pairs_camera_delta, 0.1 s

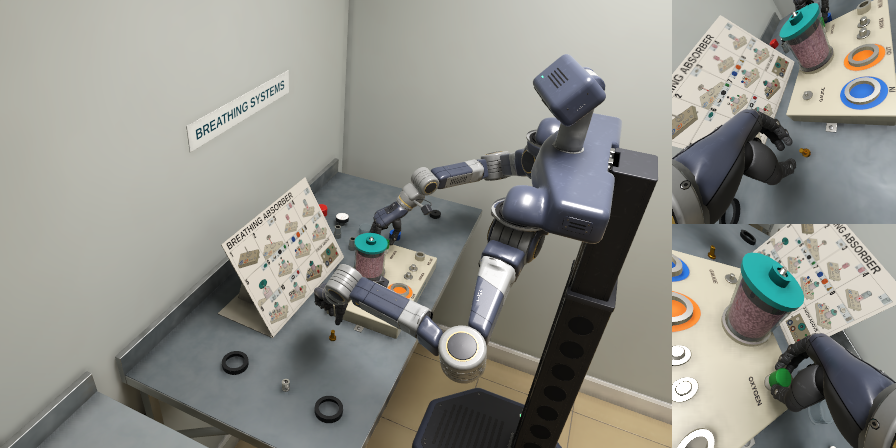R 157 59 1753, -5 83 56, -97 9 -22, 21, tips 16 27 124, 24 62 125, 5 63 125, -11 43 56, -22 42 51. L 1 241 1432, -3 83 56, 24 55 -80, 20, tips 15 -30 124, 24 -64 125, 6 -64 125, -10 -40 66, -21 -39 59. Base. Camera 1928, 3 -83 -56

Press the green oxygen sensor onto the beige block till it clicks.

R: position x=+0 y=+1 z=+1 rotation rx=-0.1 ry=-0.1 rz=+0.1 grip=+1 thumb thumb_x=+0 thumb_y=-2 thumb_z=+0 index index_x=+0 index_y=+2 index_z=+0 middle middle_x=-1 middle_y=+1 middle_z=+0 ring ring_x=+0 ring_y=+0 ring_z=+0 little little_x=+1 little_y=+0 little_z=+0 | L: position x=+0 y=+0 z=+0 grip=-1 thumb thumb_x=+0 thumb_y=+0 thumb_z=+0 index index_x=+0 index_y=+0 index_z=+0 middle middle_x=+0 middle_y=+0 middle_z=+0 ring ring_x=+0 ring_y=+0 ring_z=+0 little little_x=+0 little_y=+0 little_z=+1 | base forward=+0 left=+0 turn_left=+0.0
